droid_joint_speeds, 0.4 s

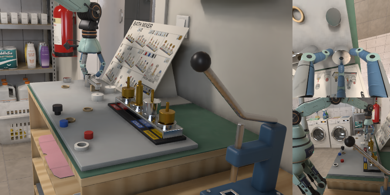R joints -31 60 49 -4 65 -16, 570 350 44, 1 0 -100, 66 75 0, 49, tips 0 -32 147, 29 17 146, -28 16 147. Torso joints 285. Base. Camera 239 -889 325, 42 86 -28, 91 -42 5

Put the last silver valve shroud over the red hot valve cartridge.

[0.00, 0.01, 0.00, 0.00, 0.00, 0.00, 0.80, 0.000, 0.034, -0.013, -0.040, -0.026, -0.017, 0.043, -0.025, -0.018, 0.000, 0.000, 0.000, 0.000]
